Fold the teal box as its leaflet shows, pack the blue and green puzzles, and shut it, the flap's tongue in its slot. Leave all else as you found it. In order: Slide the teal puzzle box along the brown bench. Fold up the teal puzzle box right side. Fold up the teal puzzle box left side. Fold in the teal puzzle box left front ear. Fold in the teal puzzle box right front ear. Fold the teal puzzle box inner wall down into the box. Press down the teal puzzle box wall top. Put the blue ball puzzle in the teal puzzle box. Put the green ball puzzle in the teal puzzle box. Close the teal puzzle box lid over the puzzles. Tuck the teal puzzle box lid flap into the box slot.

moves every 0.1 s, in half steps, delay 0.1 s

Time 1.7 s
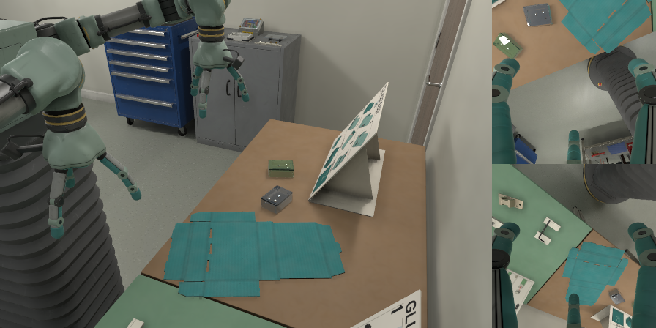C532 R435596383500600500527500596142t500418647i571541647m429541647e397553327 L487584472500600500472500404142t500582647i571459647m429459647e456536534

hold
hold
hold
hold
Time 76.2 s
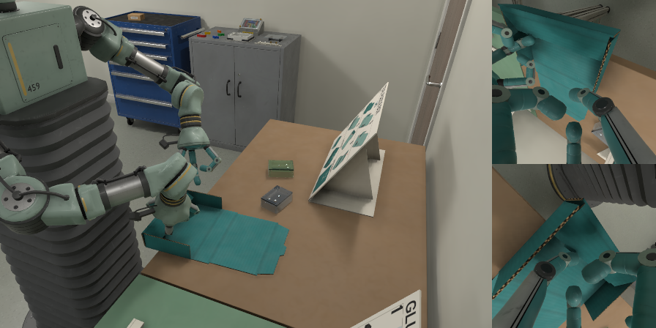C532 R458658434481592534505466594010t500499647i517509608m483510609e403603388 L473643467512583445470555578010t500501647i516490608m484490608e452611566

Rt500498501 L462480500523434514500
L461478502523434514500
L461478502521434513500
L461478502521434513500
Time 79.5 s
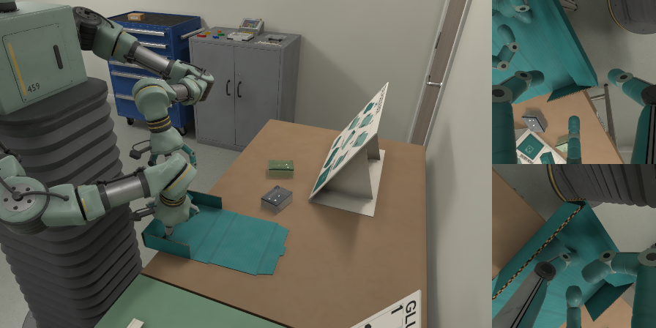C532 R457658434481592534505466594010t500500647i517509608m483510609e403603388 L459640466520598492408522533085t500555647i543475647m460477647e467597535

L497508491501500504500t500492500i496502500
L497508489t500499499i496503499m504502499
L497508489501500503500t500489498i483510496m516509496
L497508489501502503500t500498500i497502500m502501500
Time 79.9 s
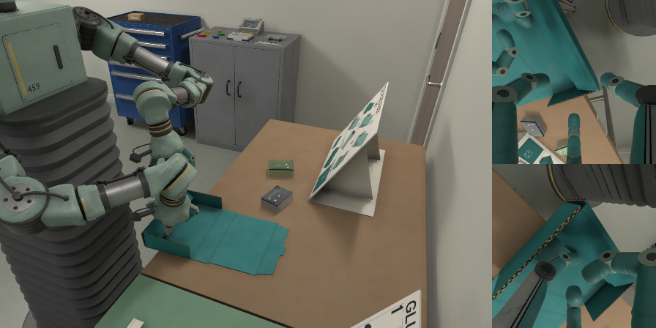C532 R457658434481592534505466594010t500500647i517509608m483510609e403603388 L459642464518598493408519533072t500547647i537479647m463479647e466598534

L497508489501502503500t500487498i490506497m510506497
L497506489501502504500t500501501i508495502m492495502
Rt500496501 L497506489i508495501
L497506491501500504500t500505501
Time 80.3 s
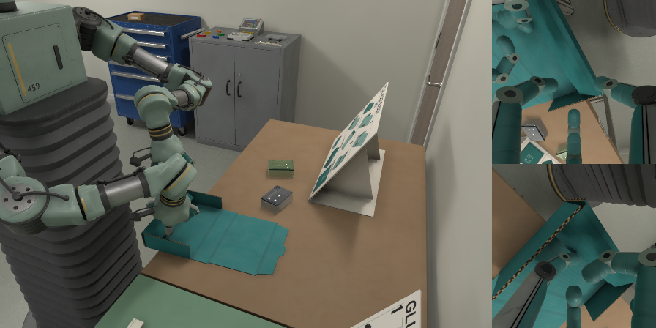C532 R457658434481592534505466594010t500500647i517509608m483510609e403603388 L459644462516598494408518534053t500538646i528484645m472484645e466599532

L497508491501500503500
Rt500497502 L497508491501500503500
L499510491501500503500
L498518493e485524493
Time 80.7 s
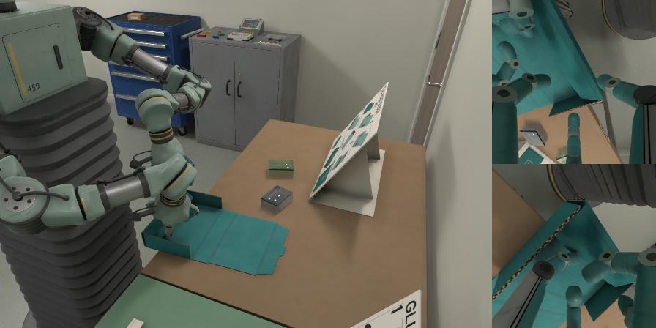C532 R457658434481592534505466594010t500500646i517509608m483510609e403603388 L459645460515599494407516534069t500542647i537479647m464479647e465600530

Rt500497502 L499530497e478534497
L498538499e475540500
L497542501e473540504
Rt500497502 L497542501500500500500e473538504
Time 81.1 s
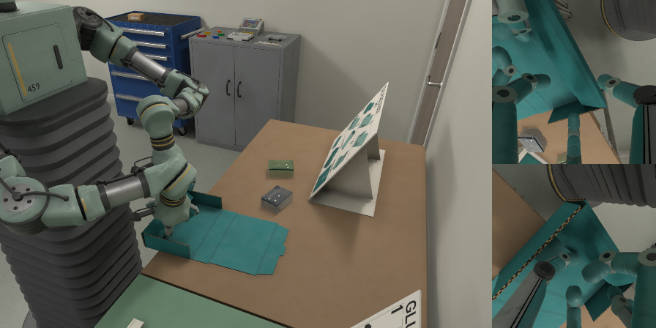C532 R457658434481592534505466594010t500500646i517509608m483510609e403603388 L458650459513599495407514534069t500542647i537479647m464479647e462605530

L497542501t500496500i496502500m504502500
L498532499t500495500m505503500
L502520501t500495500i496503500
L503510499t500495500i496503500m504503500
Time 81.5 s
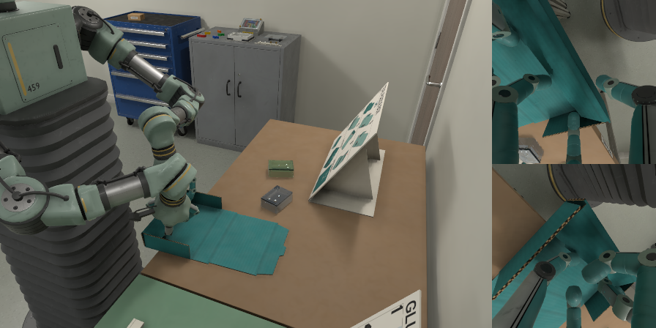C532 R457658434481592534505467594010t500500647i517509608m483510609e403603388 L459657459513599495407514534063t500539647i535480647m466480647e458610531

L503504499t500496499i496503499m505503499
L503504499t500489497i486508496m515509495
R497490501 L500502500t500487496i484509495m517510494
R497456501 Lt500489497i488507496m512508496
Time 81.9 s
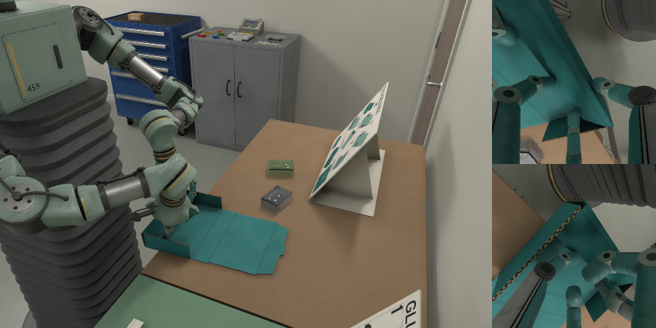C532 R457659434481592534505467594010t500499647i517509608m483510609e403603388 L459658459513599495407514534055t500535646i531482646m470482646e458611531

R498420499t500502499 Lt500493498i496503499m504504499
R500408500 Lt500496500i501501502m499501502
R496422499500502500500 Lt500497500i504499502m497500502
R489450496503514497500t500501499e487486475 Lt500498500i505498502m495499502
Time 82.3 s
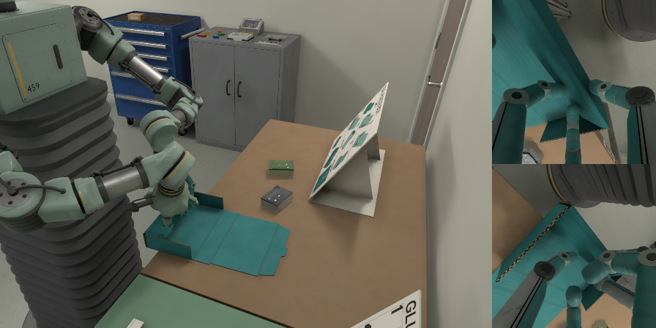C532 R457650434482592534505467594011t500499648i517509608m483510609e404597385 L459659459513599495407514534033t500530645i519488643m482488643e457611531

R480474489508528490500 Lt500499500i505498502m495499502
R473490487511540487500 L500502500503500509500t500500501i505499502m494499502
R469496486512544483500 L500504500507500517500t500501500i505499501m493498502
R469498486512546483500 L502508501509500524500t500502500i505498501m492498502
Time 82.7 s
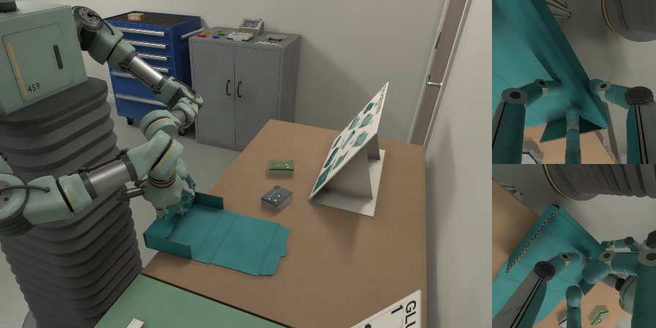C532 R456644433488592537512465593010t500500647i517509608m483510609e398597379 L459659459513599495407514535038t500530646i523486645m480486644e458611531

R471498484512546483500 L502510501510500528500t500501500i504499501
R471498486512546483500 L500510500510500528500t500499500i504500501
R471498486512544483500 L499510502512500529500t500499500
R470500488512544483500e411538482 L497508501510500527500t500493498i494505498m507505498
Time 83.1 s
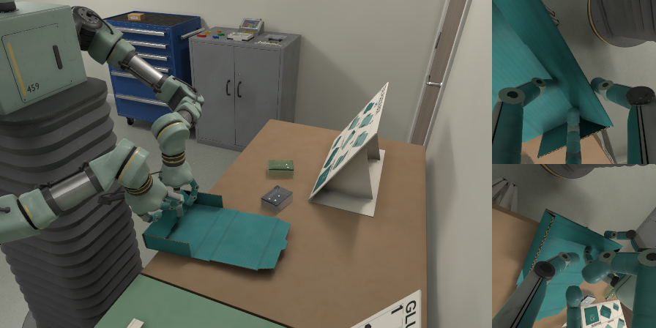C532 R451644430509589544534456583010t500500647i517509608m483510609e384603372 L460660459498600500406498535048t500533647i526484646m474484646e459609528

R470500488512546483500e413538489 L497506501509500524500t500486495i485510494m516510494
R471502491511546485500 L495506503508500521500t500478491i475516487m526516486
R471504493511546485500 L495506503506500521500t500475489i473517484m527517483
R473510498511546487500 L497506503506500519500t500481491i484511490m515511490
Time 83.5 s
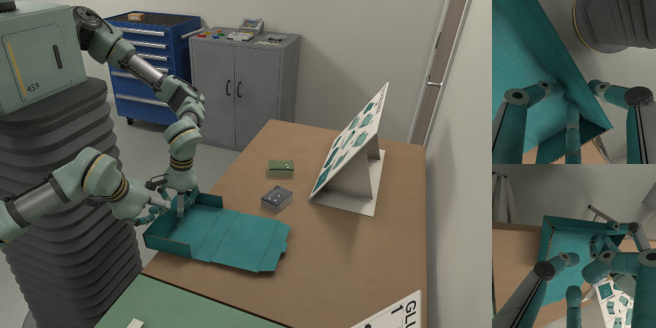C532 R447644428529585545549447569010t500500647i517509608m483510609e370608369 L459661459485599506408484534024t500526645i514490641m487490641e460607525

R476514503511544487500 L499506504506500519500t500484494i494507499m505506499
R484510505507532492500 L497506503507500517500t500488496i500503502m500503502
R490504505504518495500 L496506505506500515500t500490497i502502503m497502504
L494506504505500512500t500492497i506499505m494499505
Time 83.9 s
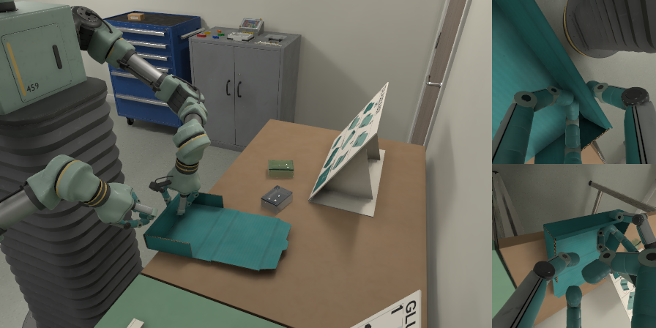C532 R444646427545579540560439552010t500500647i517509608m483510609e358614370 L459662459475596509410473534012t500525646i506494638m495494637e460606523

L496504505505500512500t500493497i508498505m492498506
L496504505505500512500t500494498i509497506m490497506
L494504504505500510500t500496499i511496507m488496507
L494502504503500509500t500497500i512496507m486496507
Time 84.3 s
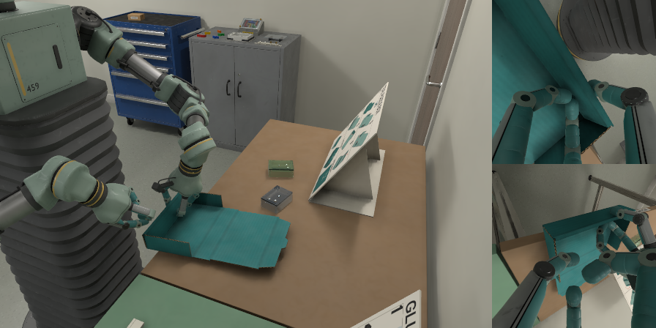C532 R444646427547579539561439550010t500500647i517509608m483510609e356615370 L458662459469594511412467533017t500527647i509492640m493492640e460605521

Lt500497499i509499505m491498505
L494502504502500507500t500494499i510499504m491499504
Lt500494498i505502502m495501502
L492502504503500505500t500491497i498505499m501505499
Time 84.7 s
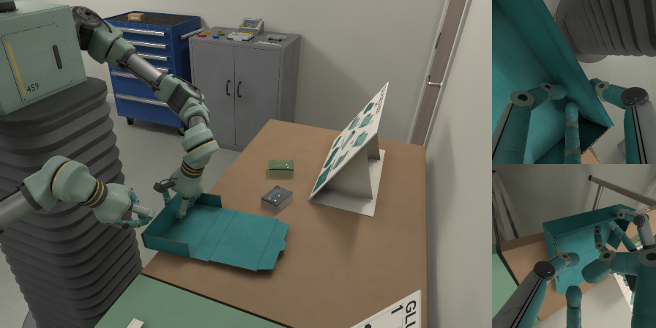C532 R443646427547579539561439550010t500500647i517509608m483510609e356615370 L458662459465593512413463532030t500529648i515487645m484487645e460605520

L494502504503500505500t500486495i492509496m508508496
L492502504502500507500t500479491i484514490m516513490
L492502506t500472487i475518483m525518483
L492502506502500507500t500469484i475520480m524518481e494508492
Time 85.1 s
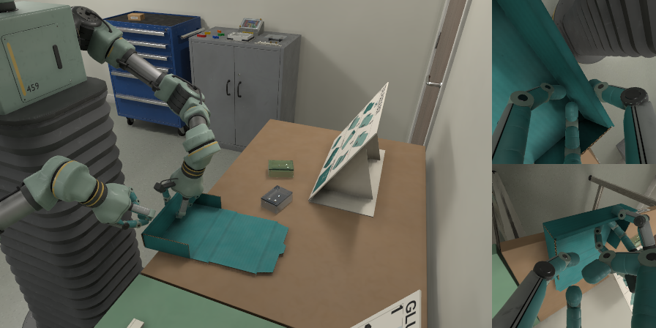C532 R443646427547579539561439550010t500500647i517509608m483510609e356615370 L458662459463592513414461532025t500527647i512488644m488489643e461604519

L492502506i482517485m517516486
L492502506503500505500
hold
hold
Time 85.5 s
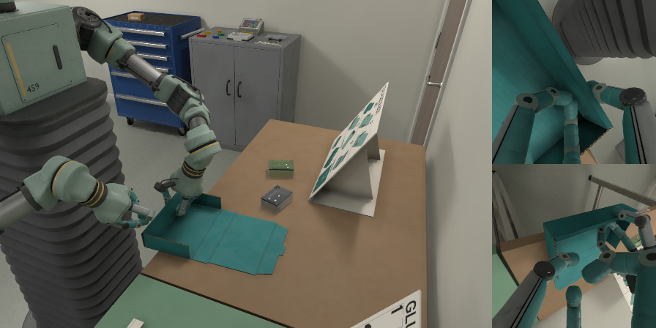C532 R443646427547579539561439550010t500500647i517509608m483510609e356615370 L457662459462591514414459532014t500525646i505491640m495492639e460605519

L494502504
hold
L497500503501500503500
hold
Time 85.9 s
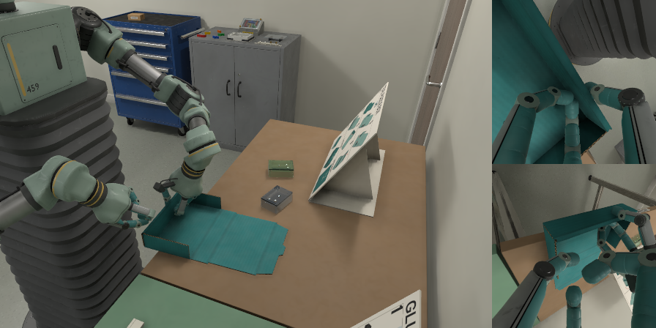C532 R443646427547579539561439550010t500500647i517509608m483510609e356615370 L457662460461591514415459532010t500522645i505493640m495494639e460605519

hold
hold
hold
hold
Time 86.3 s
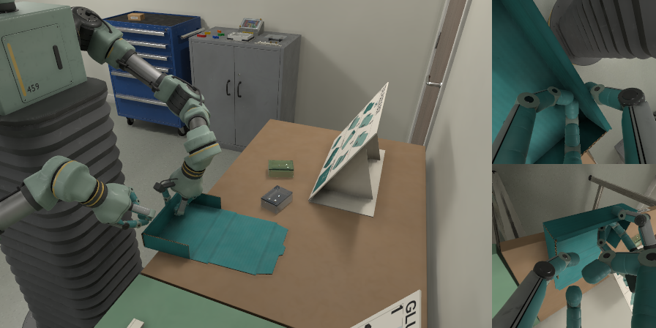C532 R444646427547579539561439550010t500500647i517509608m483510609e356615370 L457662460461591514415458531010t500522645i505493640m495494639e460605519

R498498506 L499500504t500477488i481513486m518512487
Lt500478488i482512486m517511488
Lt500479489i483512487m516511489
Lt500481490i485511489m514510490
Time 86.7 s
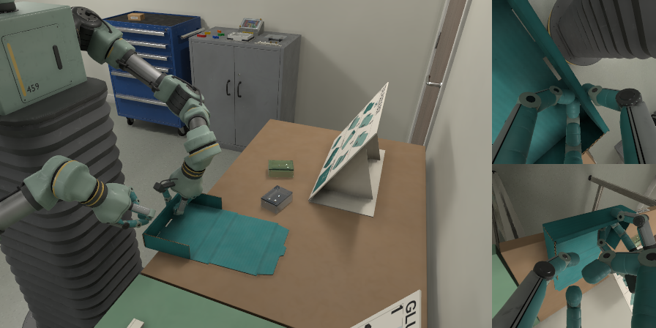C532 R443646428547579539561439550010t500500647i517509608m483510609e357615370 L456662460460591514415458531005t500518645i505495640m495496639e460605519

Lt500482491i487509491m512509492
Lt500484492i489508492m510508493
Lt500485492i490508493m509507494
Lt500486493i491507494m508506495
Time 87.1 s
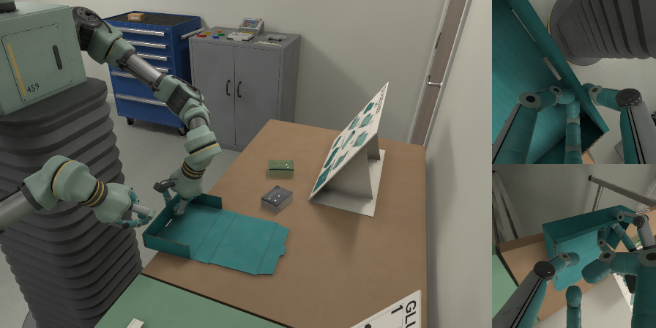C532 R443646428547579539561439550010t500500647i517509608m483510609e357615370 L456662460460591514415458531006t500519645i505495640m495496640e460605519

R503498503 Lt500482491i487509491m512509492
R512498502500502500500 Lt500480490i485510489m514509491
R520498502 L504500501t500479489i484511488m515510490
R525500502500504500500 L516500497499502502500
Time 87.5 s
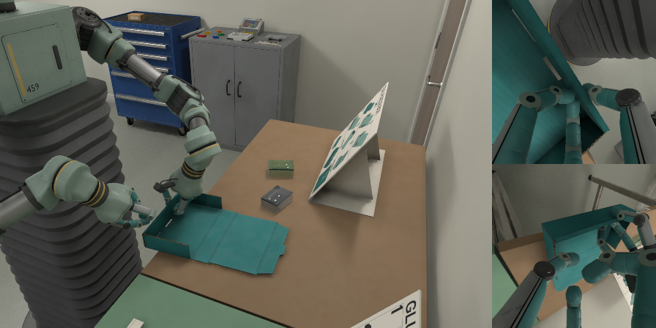C532 R444646428547579539561439550010t500500647i517509608m483510609e357615370 L456662460460591514415458531006t500519645i505495641m495496640e460605519

R527500502 L525500494500504500500t500480490i485510490m513509491
R527500500498504499500 L535502490t500481490i486509490
R527500500 L535502488502504501500t500482491i487509491m512508492
R527500500500504500500 L535502488502504501500i488508492m511507493
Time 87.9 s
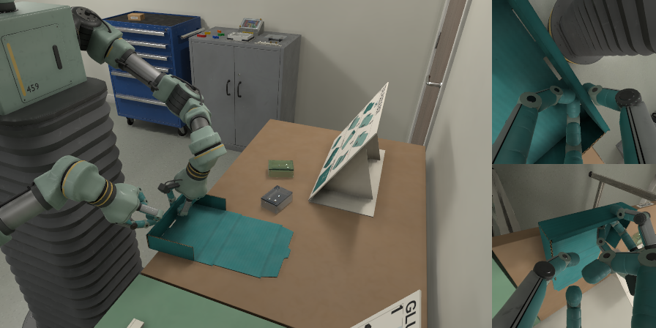C532 R449647428548579538562439549010t500500647i517509608m483510609e360616372 L460662458460591515416458533005t500519645i505496641m495496640e460604516

R527500502 L535502490500506500500t500483491i489508492m510507493
R525500500500504500500 L537502491t500483492i489508493m510507494
R525500502 L537502491500504500500i490507493
R527500502 L537502491500504500500t500484492m509506494
